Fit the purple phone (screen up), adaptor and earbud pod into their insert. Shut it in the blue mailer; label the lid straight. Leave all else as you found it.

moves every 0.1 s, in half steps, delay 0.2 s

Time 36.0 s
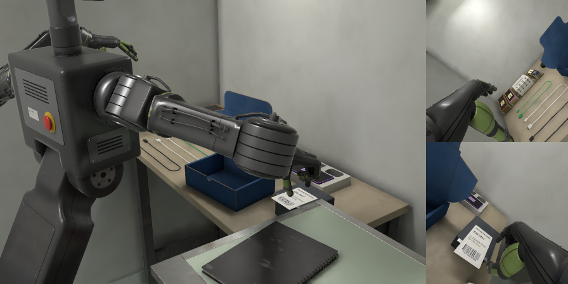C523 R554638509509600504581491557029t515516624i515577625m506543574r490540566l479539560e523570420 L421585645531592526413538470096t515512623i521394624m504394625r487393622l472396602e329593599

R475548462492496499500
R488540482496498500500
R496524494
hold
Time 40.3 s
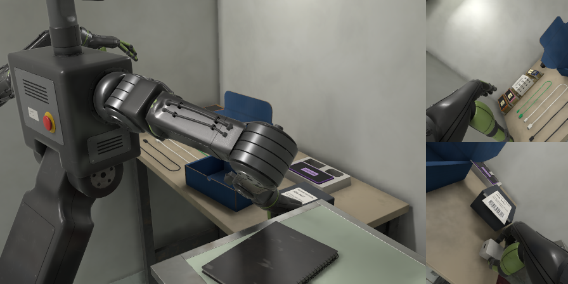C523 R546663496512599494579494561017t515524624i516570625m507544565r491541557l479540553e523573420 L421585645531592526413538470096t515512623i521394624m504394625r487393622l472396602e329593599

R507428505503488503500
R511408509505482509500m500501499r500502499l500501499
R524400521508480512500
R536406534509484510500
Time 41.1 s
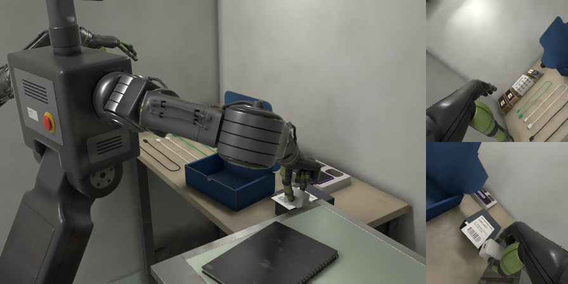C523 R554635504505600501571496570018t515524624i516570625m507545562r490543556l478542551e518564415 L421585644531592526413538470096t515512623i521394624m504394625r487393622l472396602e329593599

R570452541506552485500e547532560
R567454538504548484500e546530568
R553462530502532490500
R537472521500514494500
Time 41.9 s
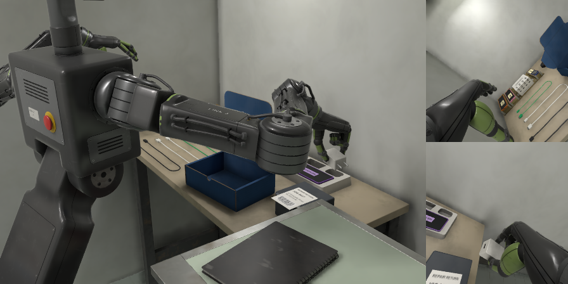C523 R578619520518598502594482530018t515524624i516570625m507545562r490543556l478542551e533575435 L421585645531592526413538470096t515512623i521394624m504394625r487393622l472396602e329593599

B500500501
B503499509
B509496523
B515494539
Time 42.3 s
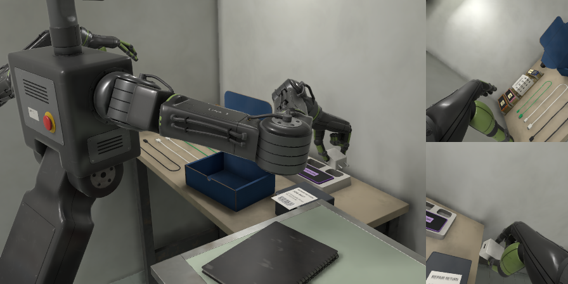C523 R579619520518598503594482529018t515524624i516570625m507545562r490543556l478542551e533575435 L421585645531592526413538470096t515512623i521394624m504394625r487393622l472396602e329593599

B520492553
B524491562
B526490568
B526490569
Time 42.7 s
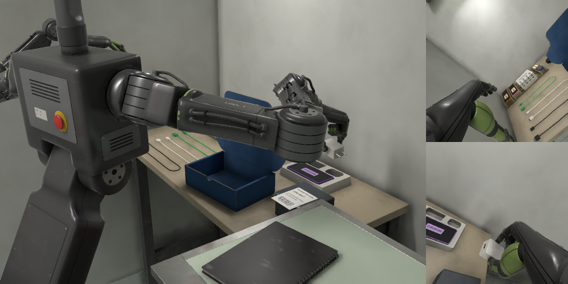C523 R581618539518598505590482539018t515524624i516570625m507545562r490543556l478542551e545575450 L411585646528591529416538461096t515512623i521394624m504394625r487393622l472396602e325593591

B524490566
B522491559
B518493548
B512495534
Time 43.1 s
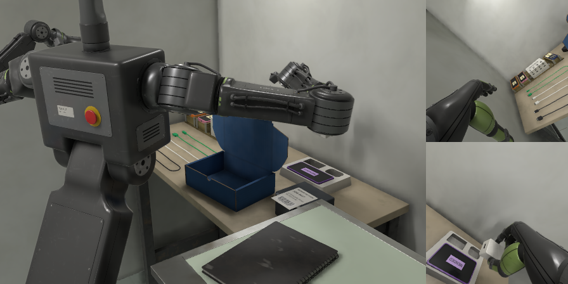C523 R582619578516598508580482557018t515524624i516570625m507545562r490543556l478542551e564575482 L394585648521592534426538444096t515512623i521394624m504394625r487393622l472396602e320593575

B506498517
hold
hold
hold
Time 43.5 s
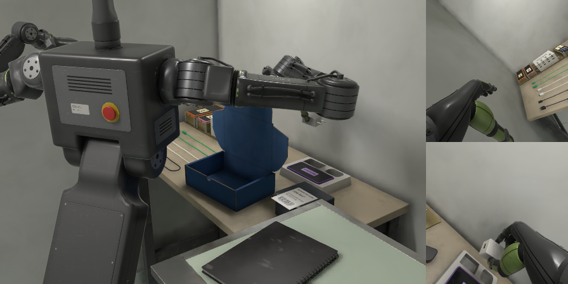C523 R579619597515598510574482565018t515524624i516570625m507545562r490543556l478542551e572575501 L385585647518592536432538437096t515512623i521394624m504394625r487393622l472396602e319593567

hold
hold
hold
hold
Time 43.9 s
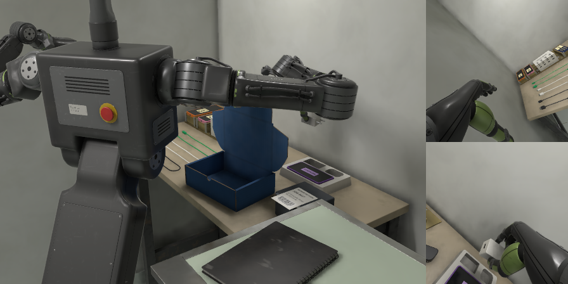C523 R579619597516598510574482565018t515524624i516570625m507545562r490543556l478542551e571575500 L384585646518591536432538437096t515512623i521394624m504394625r487393622l472396602e319593567

hold
R502496496
R514496486502498501500
R530498473504496502500
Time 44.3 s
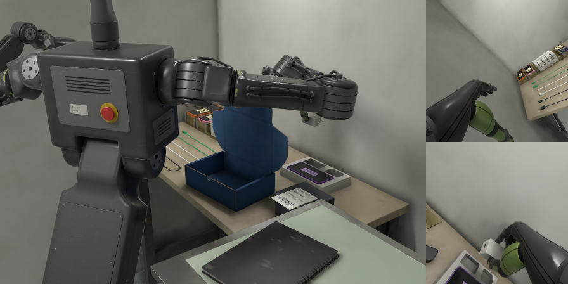C523 R579619597515598510574482565018t515524624i516570625m507545562r490543556l478542551e572575500 L384585647518592536432538437096t515512623i521394624m504394625r487393622l472396602e319593567

R551502454514490503500
R564506440523480507500
R565514431529474509500
R558520431532470511500
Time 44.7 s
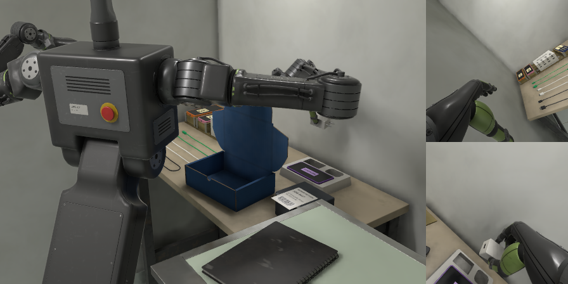C523 R587620591512598517570479568018t515524624i516570625m507545562r490543556l478542551e571572491 L384585647518592536432538437096t515512623i521394624m504394625r487393622l472396602e319593567

R545538432530474510500
R532558433527480509500
R512558455515488506500
R495540487501498503500
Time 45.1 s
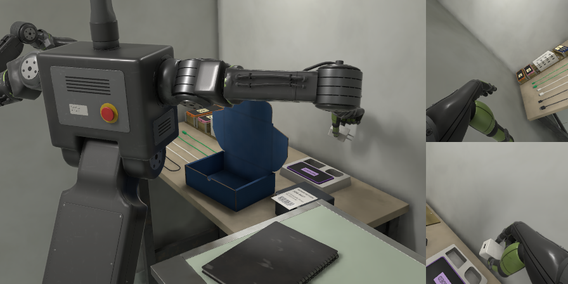C523 R598627577500592539559469575018t515524624i516570625m507545562r490543556l478542551e565562473 L384585646518592536432538437096t515512623i521394624m504394625r487393622l472396602e319593567

R485528509495504502500
R484528513493506501500
R485528511492508499500
R484526513492508499500
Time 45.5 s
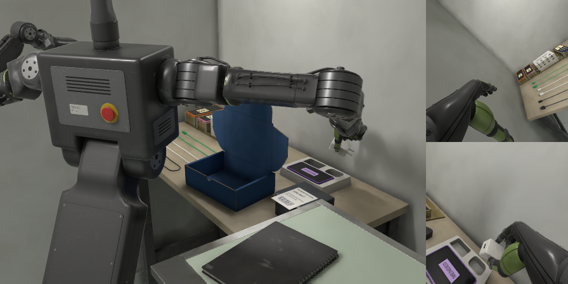C523 R597636574497591540558469575018t515524624i516570625m507545562r490543556l478542551e564564472 L384585646518592536432538437096t515512623i521394624m504394625r487393622l472396602e319593567

R477528530482516497500
R470532553470528494500
R464528567462536493500
R465524570460538492500e528520632
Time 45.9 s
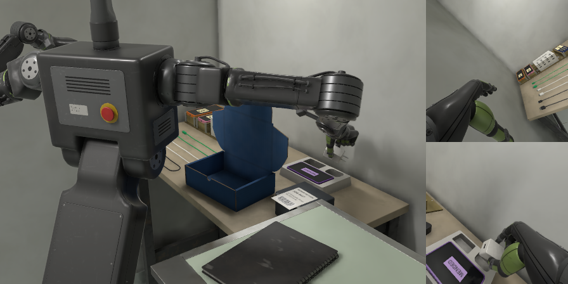C523 R594642577501594533564474573018t515524624i516570625m507545562r490543556l478542551e567568477 L384585646518592536432538437096t515512623i521394624m504394625r487393622l472396602e319593567

R465522574464534494500e517512649
R466520577468532493500e501516650
R470518563476522495500e491518624
R476514544486510497500
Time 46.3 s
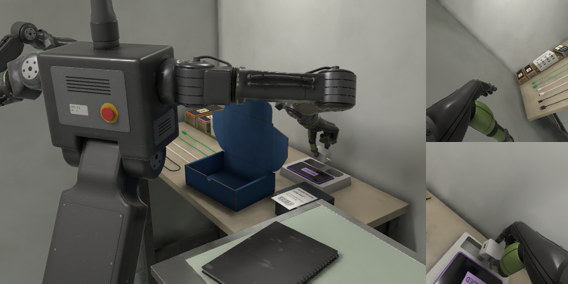C523 R587648593511599502582490557018t515524624i516570625m507545562r490543556l478542551e572572504 L384585647518592536432538437096t515512623i521394624m504394625r487393622l472396602e319593567

R489506521
R496502505500502500500
hold
hold
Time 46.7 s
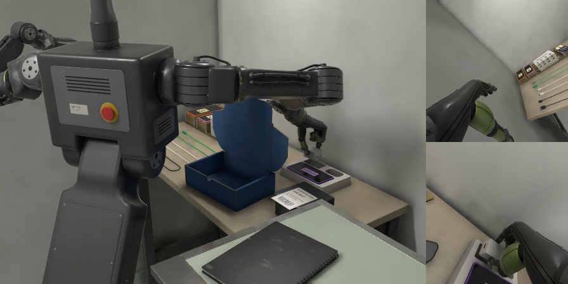C523 R583651602513599492586493551018t515524624i516570625m507545562r490543556l478542551e570575522 L384585647518592536432538437096t515512623i521394624m504394625r487393622l472396602e319593567

R500498500
R500502500
R501506498
R502508496
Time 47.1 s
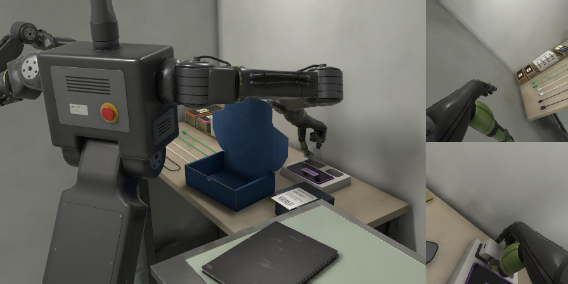C523 R583652602513599492586493551018t515524624i516570625m507545562r490543556l478542551e570575523 L384585647518592536432538437096t515512623i521394624m504394625r487393622l472396602e319593567

R502508496
R502508496499500502500
R502510496
R501510498
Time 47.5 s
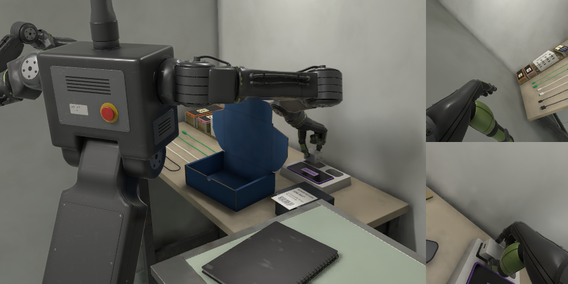C523 R583654601513599492586493550018t515524624i516570625m507545562r490543556l478542551e570576523 L384585647518592536432538437096t515512623i521394624m504394625r487393622l472396602e319593567

R501510498
R501508498
R499508497
R498508499
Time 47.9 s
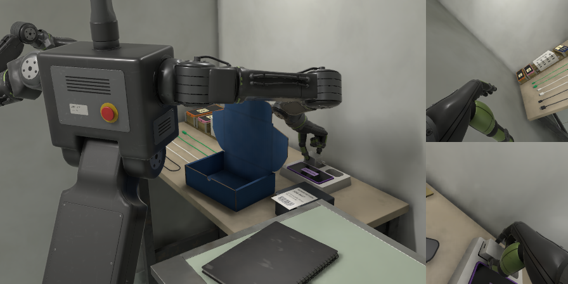C523 R583656601512599491586494550018t515524624i516570625m507545562r490543556l478542551e570577524 L384585647518592536432538437096t515512623i521394624m504394625r487393622l472396602e319593567

R498512499
R497510501
R498510499
R499510497
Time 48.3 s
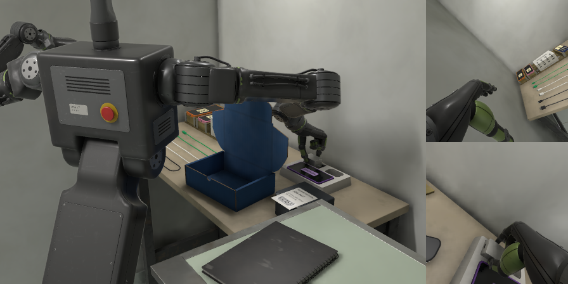C523 R583658601512599491586494550018t515524624i516570625m507545562r490543556l478542551e569578524 L384585647518592536432538437096t515512623i521394624m504394625r487393622l472396602e319593567

R501512498t503519495i502480494
R501498498
hold
hold
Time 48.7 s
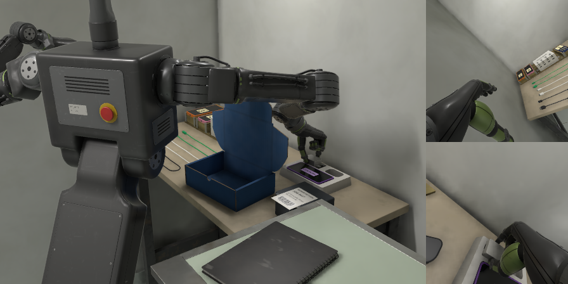C523 R583659602512599491586494550018t514525624i515570625m507545562r490543556l478542551e569579525 L384585646518592536433538437096t515512623i521394624m504394625r487393622l472396602e319593567

hold
hold
hold
R502496496t501510498i501490498
R502494496t499500500i500499500
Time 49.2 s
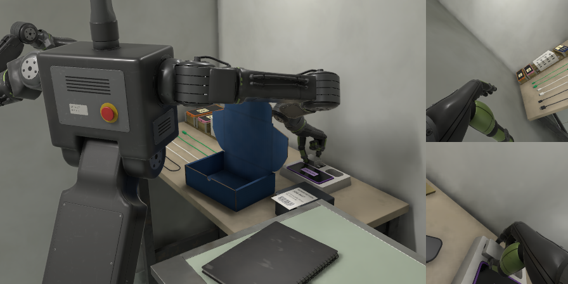C523 R583659602512599491586494551018t515524624i515569625m507545562r490543556l478542551e569579525 L384585647518592536432538437096t515512623i521394624m504394625r487393622l472396602e319593567

Rt500498500i500502500
Rt500496500i500504500
Rt500496500i500504500
R498496499t500496500
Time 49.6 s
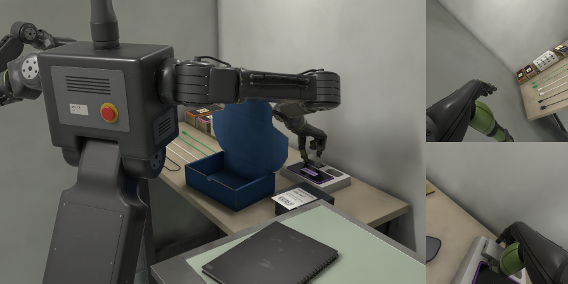C523 R583659602512599491586494551021t515523624i514572625m507545562r490543556l478542551e569578524 L384585647518592536432538437096t515512623i521394624m504394625r487393622l472396602e319593567

R498486499t500496500
R498476499t500496500
R498470499m500499502r500499502l500499501
R498472499t500499500m500498506r500498504l501498503
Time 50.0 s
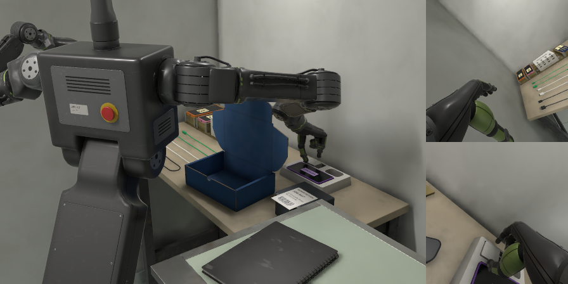C523 R583657602512599491586494551026t515519624i514575625m507545562r490543556l478542551e569578524 L384585647518592536432538437096t515512623i521394624m504394625r487393622l472396602e319593567

R499482497i501501500m500498507r500499503l501498506
Rm500499507r500499506l500500504
Rm500500506l500499503
Rr500500504l500500502
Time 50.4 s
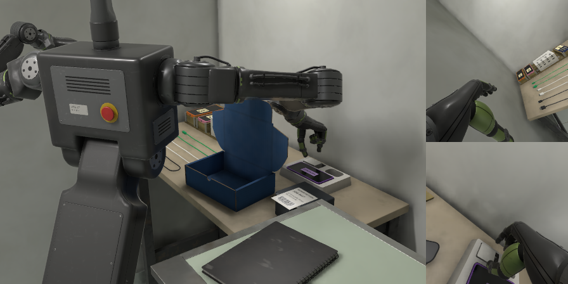C523 R582652602512599491586494551027t515518624i515575625m507543569r490541559l479540555e570576523 L384585647518592536432538437096t515512623i521394624m504394625r487393622l472396602e319593567

Rr500500502
Rm500500501r500500502l501500502
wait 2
Rr500499501l500500501
hold
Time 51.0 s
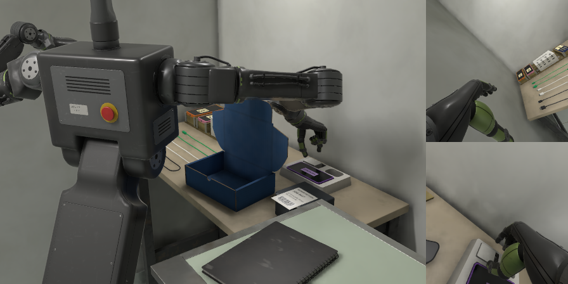C523 R583653602512599491586494551027t515518624i515576625m507543574r490541565l479539559e570576523 L384585647518592536432538437096t515512623i521394624m504394625r487393622l472396602e319593567

hold
R499494508500486500500t500488501i500512500
R499490519500470500500t500487501i500514500
R495490524501456498500
R490492524501448498500
R487492521500446500500i500501500e504488484
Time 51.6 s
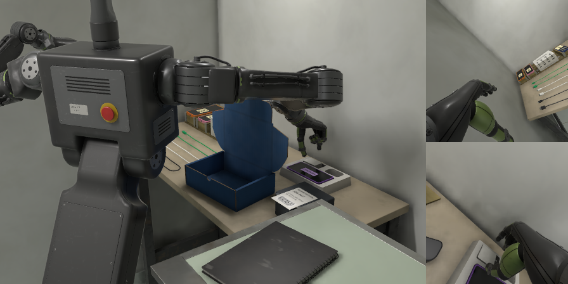C523 R582652604513599492580494560040t515509625i515585626m507543574r490540566l479540559e570576522 L384585647518592536432538437096t515512623i521394624m504394625r487393622l472396602e319593567

R485492515500446500500e504484484
R483492515500446500500
R482494512500446500500
R481496510500446500500
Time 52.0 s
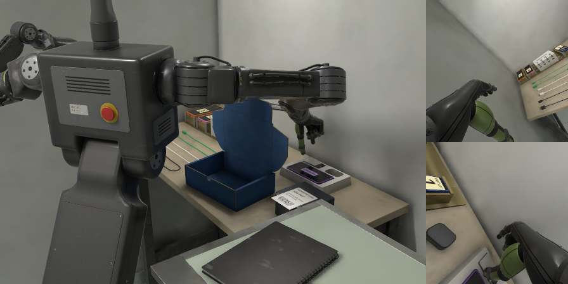C523 R580651609516599498551494586047t515505625i515590626m507543574r490540566l479540559e571573519 L384585647518592536432538437096t515512623i521394624m504394625r487393622l472396602e319593567

R479498509500444500500
R477496508501446498500
R477496508501448498500
R477496508499450497500
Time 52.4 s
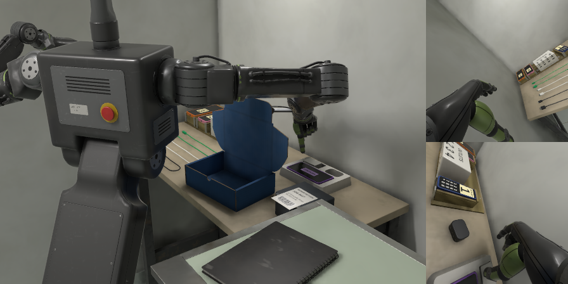C523 R576650612516599503517494598047t515504625i515589626m507543574r490540566l479540559e571571517 L384585647518592536432538437096t515512623i521394624m504394625r487393622l472396602e319593567

R479496509500452496500
R472498510500450496500
R464500509500446496500
R455500510498444495500
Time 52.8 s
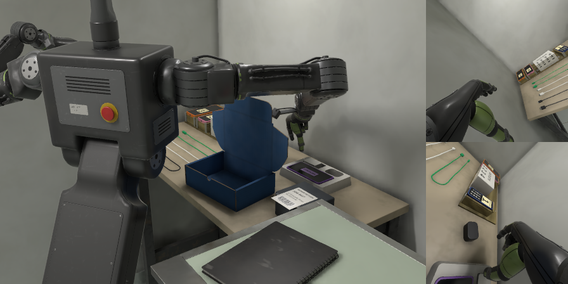C523 R571650614515598508479495598047t515504625i515589626m507543574r490540566l479540559e571569519 L384585647518592536432538437096t515512623i521394624m504394625r487393622l472396602e319593567

R445500512499444493500
R446502510498452495500
R454504507498462495500
R471502503499476497500
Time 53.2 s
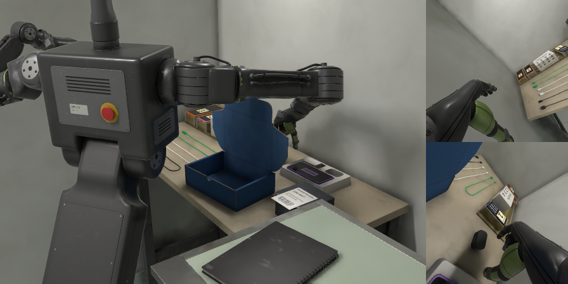C523 R561650617514598514438498579047t515504625i515589626m507543574r490540566l479540559e570575523 L384585647518592536432538437096t515512623i521394624m504394625r487393622l472396602e319593567

R487500499
R498498499500498500500
hold
hold
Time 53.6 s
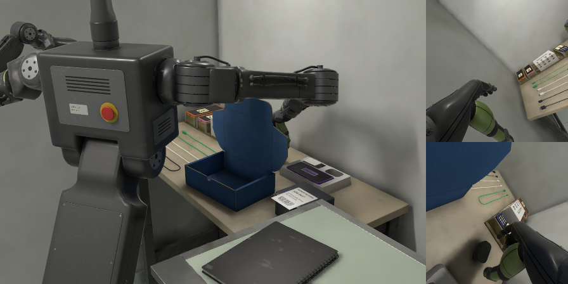C523 R554651619513598516424500565047t515504625i515589626m507543574r490540566l479540559e569577527 L384585647518592536432538437096t515512623i521394624m504394625r487393622l472396602e319593567

R499506497
R497520497500498500500
R496530498498496499500
R498534499
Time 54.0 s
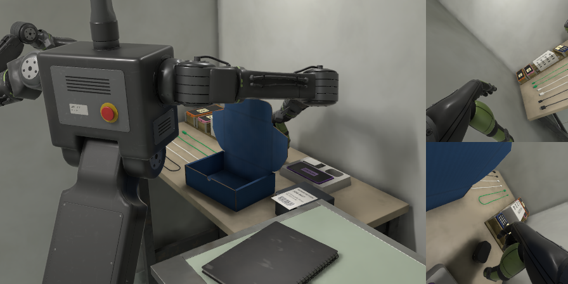C523 R554651619513598516424500565047t515504625i515589626m507543574r490540566l479540559e569577527 L384585647518592536432538437096t515512623i521394624m504394625r487393622l472396602e319593567

R498530499500498500500
R499524497
R501518498
R501518498
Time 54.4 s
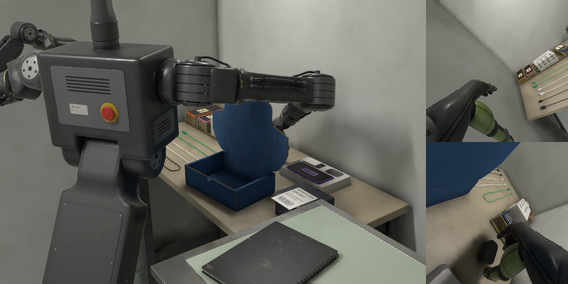C523 R554659619513598515423501563047t515504625i515589626m507543574r490540566l479540559e567581530 L384585647518592536432538437096t515512623i521394624m504394625r487393622l472396602e319593567

R501512498
R501504498
hold
Rt500499500i500499500
